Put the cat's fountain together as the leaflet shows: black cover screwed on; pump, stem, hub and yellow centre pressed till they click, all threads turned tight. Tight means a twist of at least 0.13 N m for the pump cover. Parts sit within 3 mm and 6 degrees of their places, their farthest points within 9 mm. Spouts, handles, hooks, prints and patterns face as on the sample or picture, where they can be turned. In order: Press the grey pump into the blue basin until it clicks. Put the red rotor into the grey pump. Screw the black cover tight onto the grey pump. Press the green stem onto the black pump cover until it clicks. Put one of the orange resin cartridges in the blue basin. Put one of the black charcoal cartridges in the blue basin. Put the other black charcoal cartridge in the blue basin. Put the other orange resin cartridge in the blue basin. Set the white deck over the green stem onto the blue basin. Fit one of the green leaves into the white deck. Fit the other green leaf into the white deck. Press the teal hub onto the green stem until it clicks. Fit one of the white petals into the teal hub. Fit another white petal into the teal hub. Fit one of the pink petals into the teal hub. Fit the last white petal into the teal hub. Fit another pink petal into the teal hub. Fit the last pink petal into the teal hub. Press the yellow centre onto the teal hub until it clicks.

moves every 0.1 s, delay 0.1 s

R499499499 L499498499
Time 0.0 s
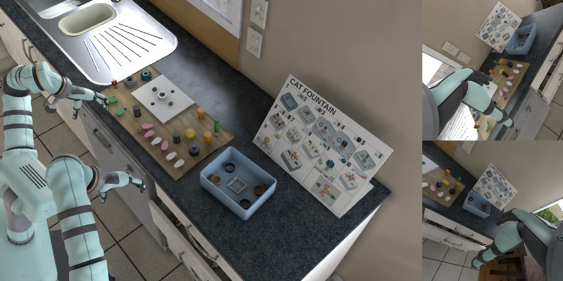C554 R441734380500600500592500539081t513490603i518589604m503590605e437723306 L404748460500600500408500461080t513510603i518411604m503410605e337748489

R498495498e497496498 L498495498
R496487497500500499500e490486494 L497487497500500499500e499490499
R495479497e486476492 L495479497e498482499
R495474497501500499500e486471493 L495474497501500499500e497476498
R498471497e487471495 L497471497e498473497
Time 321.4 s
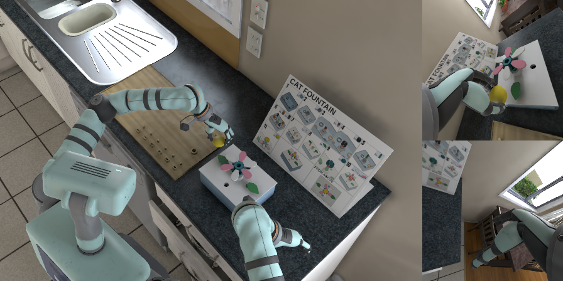C554 R543749350500600500600500497081t513490603i518589604m503590605e529727279 L506777453500600500402500518035t513484604i520436605m505436605e413750465

L526488464500496499500
L519496472500497499500
L512504481
L507510489500499499500
L503513495
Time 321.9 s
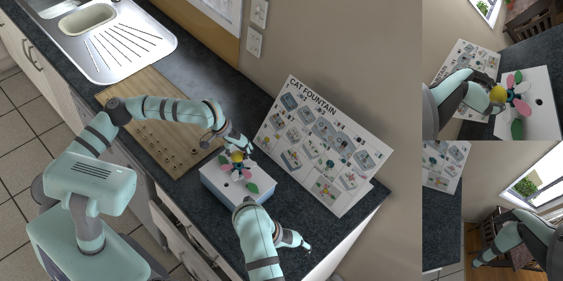C554 R544749349500600500600500497081t513490603i518589604m503590605e529727279 L519773436499600500401499511035t513484604i520436605m505436605e426744457

L500508498
hold
hold
hold
L498499500
hold
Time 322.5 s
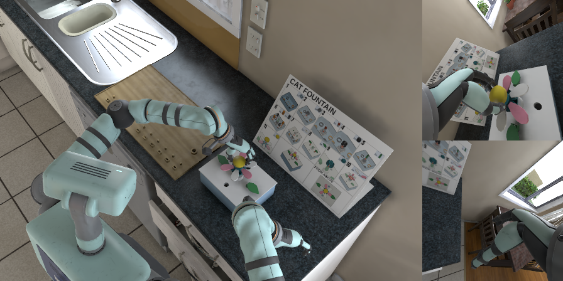C554 R543749349500600500600500497081t513490603i518589604m503590605e529727279 L520777434500600500401500511035t513484604i520436605m505436605e427746457

L497499501
hold
hold
hold
L499501499501500500500
L499503499502500500500
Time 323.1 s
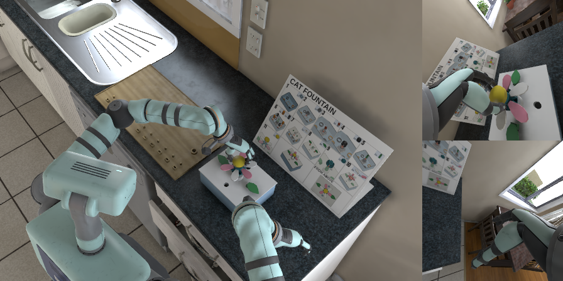C554 R543749349500600500600500497081t513490603i518589604m503590605e529727279 L520777435500600500401500511035t513484604i520436605m505436605e427747457

L499504499
L498505500
L498506500
L498506500t501492499i499504500m500504499
Lt500497500i500501500m500501500
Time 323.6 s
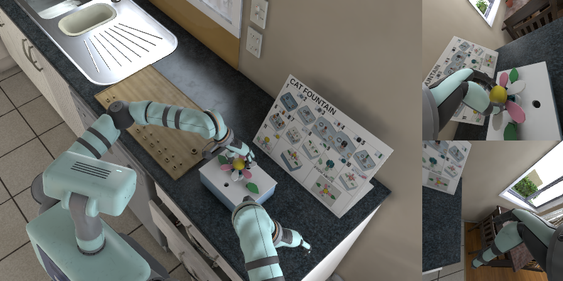C554 R543749349500600500600500497081t513490603i518589604m503590605e529727279 L520781435500600502401500511035t513484604i520436605m505436605e427748457

Lt500501500i500499500m500499500
Lt500501500i500499500m500499500
Lt500502500i500498500m500498500
Lt500502500i500498500m500498500
Lt500505500i500495500m500495500
Li500497500m500496500
Li500498500
hold
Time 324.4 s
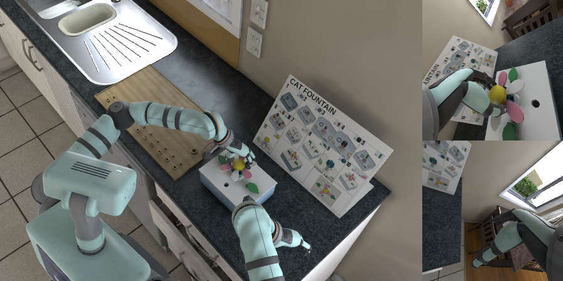C554 R543749349500600500600500497081t513490603i518589604m503590605e529727279 L520782435500600502401500511047t512490604i520431605m505431605e427749457

hold
L499498500
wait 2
L498493499
L499488499499500500500t500496500i500503500m500503500
L499487500t500491500i500508500m500508500
L499489500499500500500t500487500i500512500m500512500
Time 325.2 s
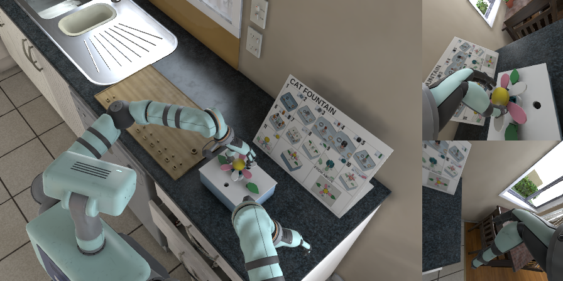C554 R543749349500600500600500497081t513490603i518589604m503590605e529727279 L520779434500600501401499511044t512489604i520432605m505432605e428747457

L498492500t500489500i500512500m500512500
L498496500t500498500i500501500m500503500
Lt501491498i499506499m500505498
Lt500499500i500504500m500503500
Lt500497500m500504500
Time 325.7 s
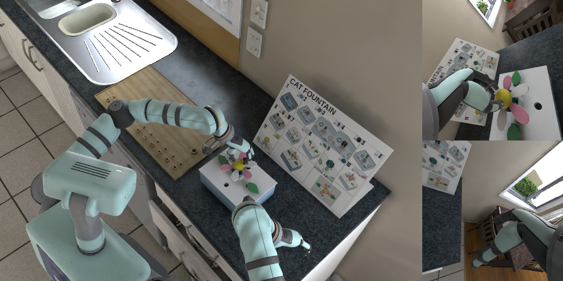C554 R543749349500600500600500497081t513490603i518589604m503590605e529727279 L520777435499600500401499511019t513476604i520444605m505444605e428746457

Lt500496499i500503499m500502499
Lt502480493i498510496m500509496
Lt501500500i500501500m500500501
Lt501494498i500504499m500503499
Lt499509503i501495502m500496502
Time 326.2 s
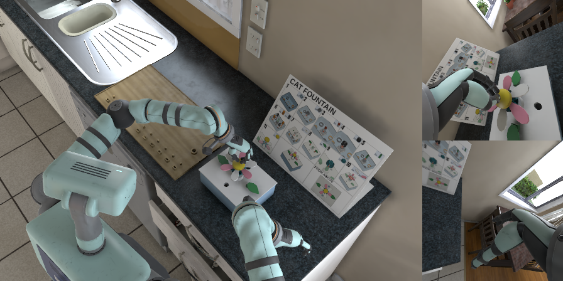C554 R543749349500600500600500497081t513490603i518589604m503590605e529727279 L520777434499600500401499511004t514467602i519451604m505450604e428746456

L499500500
L499502500
L498504500
L498504500
L498505500t500501501
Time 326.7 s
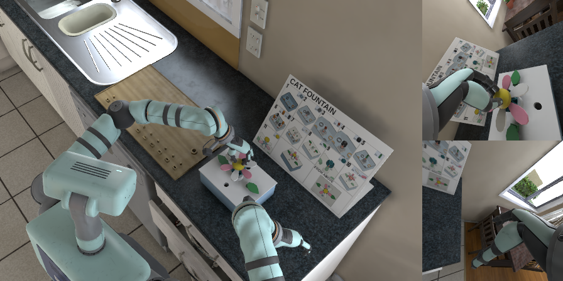C554 R543749349500600500600500497081t513490603i518589604m503590605e529727279 L521778435500600500401500511014t513474604i520447605m505447605e428747457

L498507500
L498509500499500500500
L499511500m500500502
L499512501
L499512501500500501500i500499500m500499503
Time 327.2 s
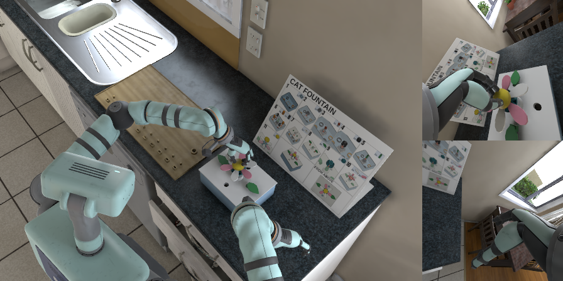C554 R543749349500600500600500497081t513490603i518589604m503590605e529727279 L520778434501600500401501511015t512475605i520447605m505447604e428748457

hold
hold
L498507501
L498503501t501498500m501498503
L498499501
L497496500t501498499
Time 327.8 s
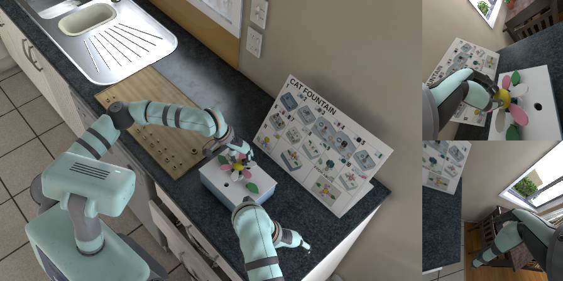C554 R543749349500600500600500497081t513490603i518589604m503590605e529727279 L521778434500600500401500511015t512475605i520447605m505448605e428748457

L497492499
L498489499t500501500
L498491499m500500499
Lm499501498
hold
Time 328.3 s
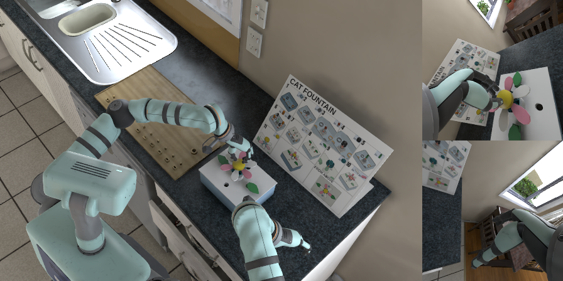C554 R543749349500600500600500497081t513490603i518589604m503590605e529727279 L520775434500600500401500511015t513474604i520447605m506446607e428746456

hold
hold
hold
L491492501t500506500i500495500m500494500e493495503
L482485502t500511500i500489500m500489500e488489506
L474478502t500514500i500487500m500486500
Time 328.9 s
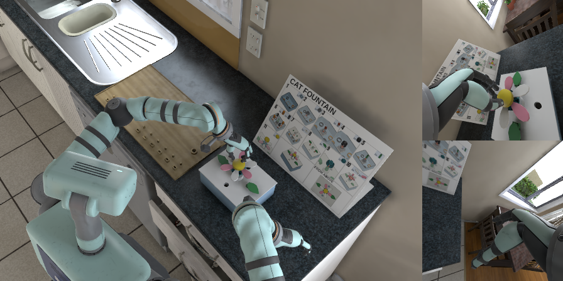C554 R544749349500600500600500497081t513490603i518589604m503590605e529727279 L518773435500600500401500511021t513478605i520444605m505444605e426744457

L469473503i500490500
L467472503i500495500
L468473503
L474477503
L481483502
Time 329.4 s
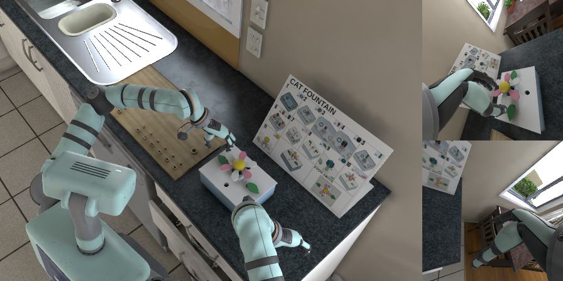C554 R543749349500600500600500497081t513490603i518589604m503590605e529727279 L502760436501600500401501510045t513489605i520432605m505432605e413736462

L490490501
L496496500
hold
hold
hold
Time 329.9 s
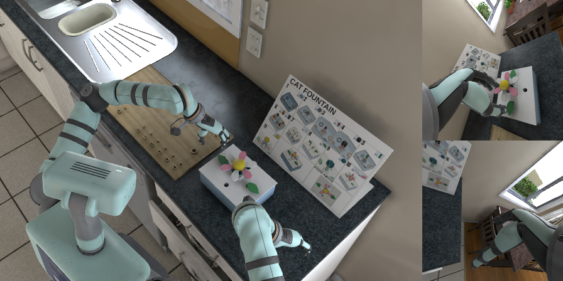C554 R544749350500600500600500497081t513490603i518589604m503590605e529727279 L499757437500600500401500511045t513490605i520432605m505432605e409734463

hold
hold
hold
hold
hold
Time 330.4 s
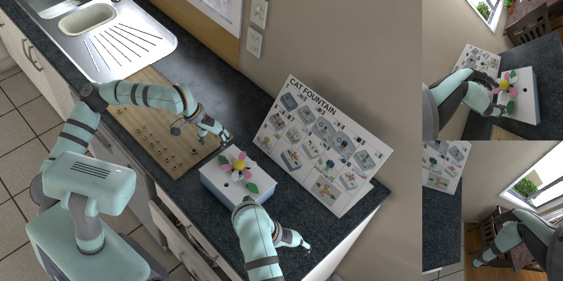C554 R543749349500600500600500497081t513490603i518589604m503590605e529727279 L499757437500600500401500511045t513490605i520432605m505432605e409734463

done
